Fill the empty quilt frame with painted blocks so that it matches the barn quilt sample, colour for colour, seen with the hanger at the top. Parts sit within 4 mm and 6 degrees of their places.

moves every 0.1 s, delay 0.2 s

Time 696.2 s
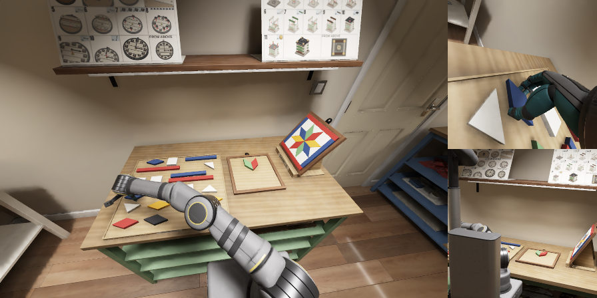C540 R392658348500600500441500581036t513515605i520564605m505564605e483606301

hold
Rm500495499
R501498500
R501492500t500509499
R501486501
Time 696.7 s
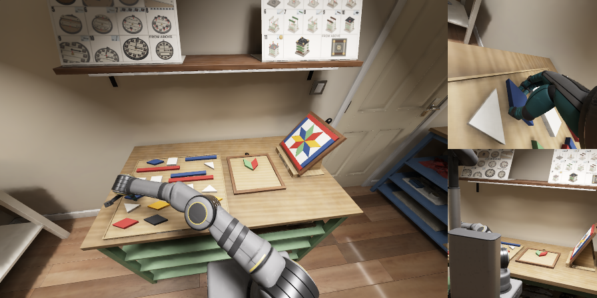C540 R392658348500600500441500581035t513516604i520563605m505563605e483606301

R502480501
R503478501
R507479502500501500500
R512482504
R526488510500503500500e526478519
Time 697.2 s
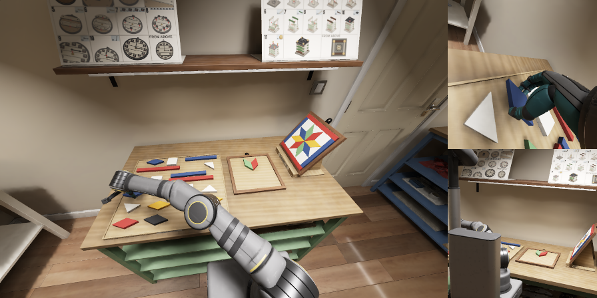C540 R392652348500600500441500581035t513515604i520563605m505563605e484604301

R543493516500505500500e541469526
R563496522500507500500e556462530
R579498527500508500500e566458526
R591500530499510499500e572458518
R599501533499511499500e572460509
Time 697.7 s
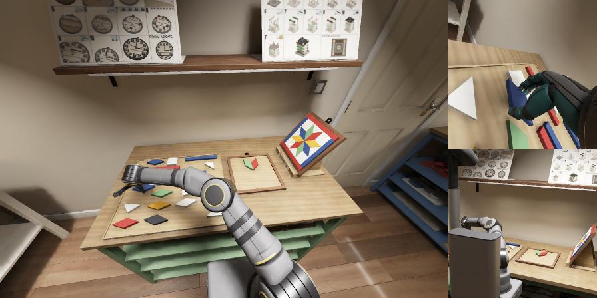C540 R406647359499600501445499584035t513515604i520563605m505563605e495593314

R603501534499511499500e571464501
R605500534499511499500e568468494
R605500534499512499500e564472489
R605500534499512499500e559477485
R605500534499512499500e555481482
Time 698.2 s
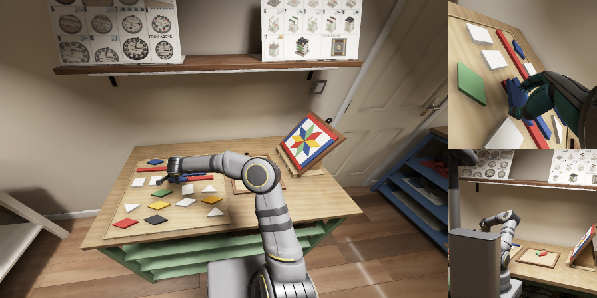C540 R447648367499600501458499591035t513515604i520563605m505563605e526578312

R605500534499511500500e551486481
R605500533500511500500t502510499i499496500e548491481
R604500533500511500500e546496483
R602501531500511499500e542501485
R597504530499511499500e539506489
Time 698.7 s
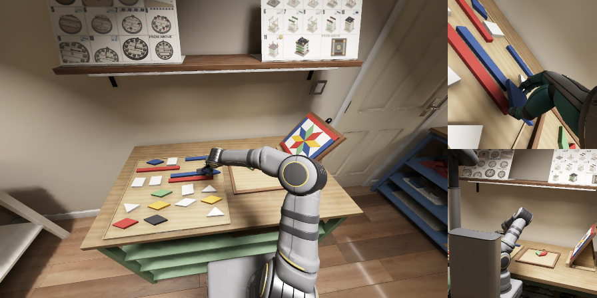C540 R488649381499600500474500597035t513516605i520563605m505563605e548571304

R586507526500510500500e533510493
R572509522500508500500t500508498i500495499e528512496
R553509515500506500500
R535507510
R520504506t500509499
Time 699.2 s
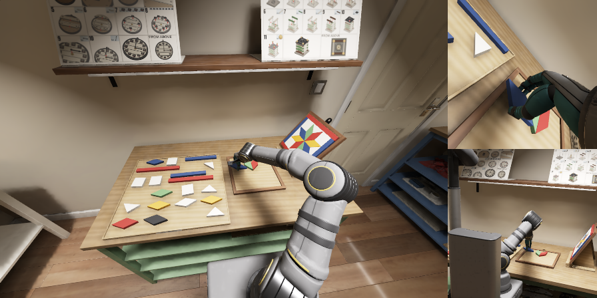C540 R519651390499600500486500599035t514515605i520563605m505563605e559573301

R509502503t500510499
hold
R501500500500501500500
hold
hold
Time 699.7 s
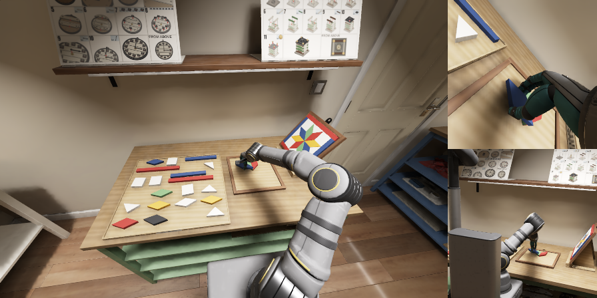C540 R529652392500600500488500599035t513515605i520563605m505563605e566575301

hold
hold
hold
hold
R499500501
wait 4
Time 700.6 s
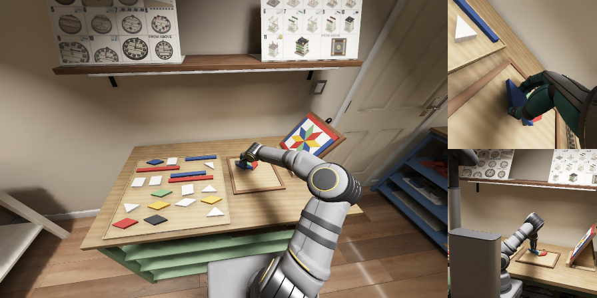C540 R529652393500600500489500599035t513515605i520563605m505563605e565575301

R500503500500500499500
R500507500
R500510500
R500512500
R501511500
R501509501
hold
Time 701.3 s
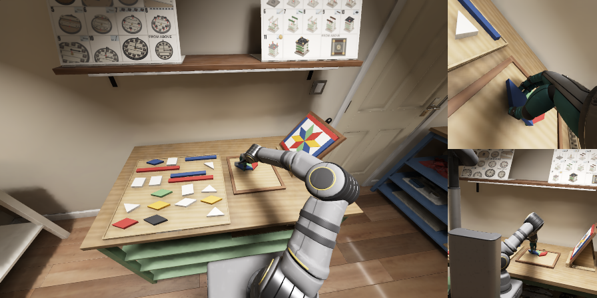C540 R529655393501600500489500599035t513515605i520563605m505563605e564575302

R501503502t499507499i500497500m500497499
R501502502t500502500i500499500m500499500
Rt500499500i500501500m500501500
Rt501499500i500501500m500501500
Rt500498500i500502500m500502500
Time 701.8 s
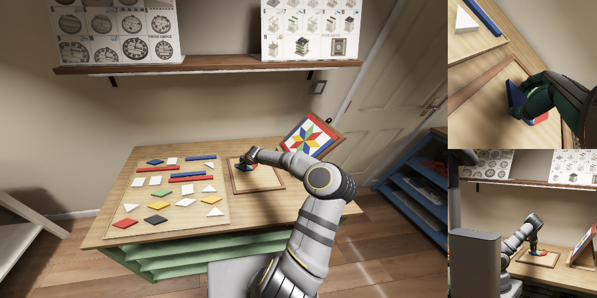C540 R529657393501600500489500599036t513515605i520563605m505563605e564576303

Rt500498500i500503500m500502500
Rt500496500i500504500m500504500
hold
hold
R500493500t500499500
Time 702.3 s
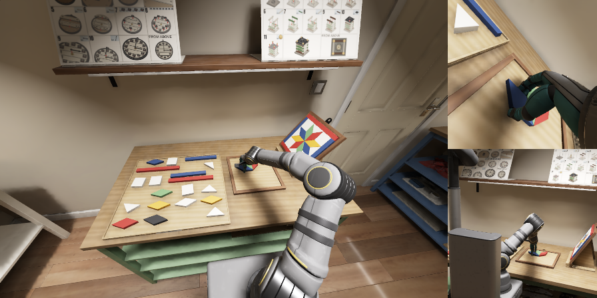C540 R529658393501600500489500599042t513512605i520567605m505566605e564576304

R500486500
R500480499
R498478499499499500500t500499500i500501500m500501500
R494480497
R488483495499498500500
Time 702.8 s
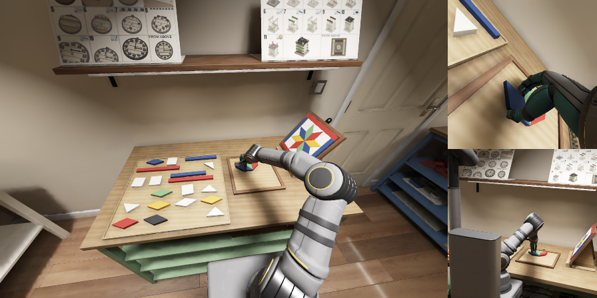C540 R529654393501600500489500599046t513510605i520568605m505568605e564575302

R473489489500497500500e492492497
R455494481500495500500e485489498
R434498471500493500500e475486499
R418499462500492500500e467484500
R406500454500491500500e461485501
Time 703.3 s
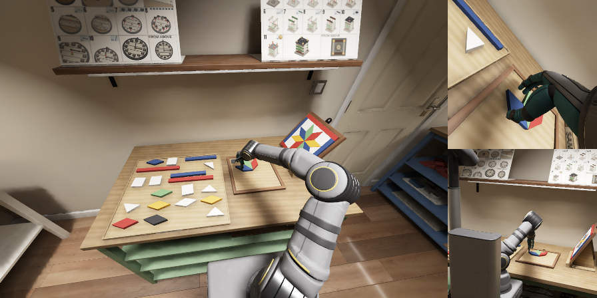C540 R519649389501600499485501599048t513509605i520569605m505569605e560571301

R400500449500490500500e457488502
R397500445500489501500e455492504
R396499442500489501500e454497506
R397499439500489501500e453502508
R399499437500489501500e451507510
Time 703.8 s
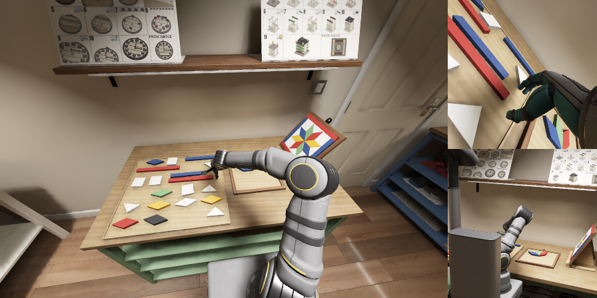C540 R486649374501600500474501596048t513509605i520569605m505569605e548567301

R404499436500489501500e449511510
R409500438500489501500e448514508
R421503443500490500500e451516506
R434506451500492500500e455517503
R453507464500494501500e466514502
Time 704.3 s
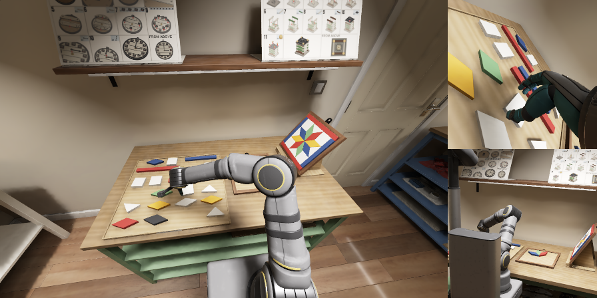C540 R447648350500600500460500591048t513509605i520569605m505569605e529570305

R469506476500496501500
R484503487
hold
hold
hold
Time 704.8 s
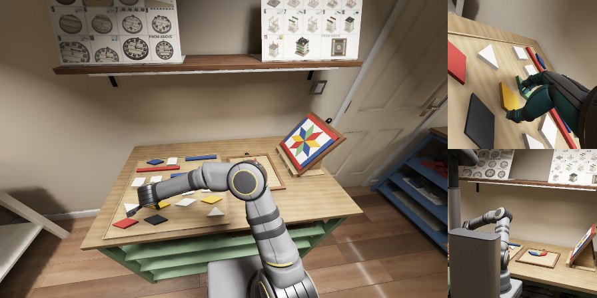C540 R427651335500600500452500588048t513509605i520569605m505569605e515575306

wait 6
R502499501
hold
hold
R501499500
hold
hold
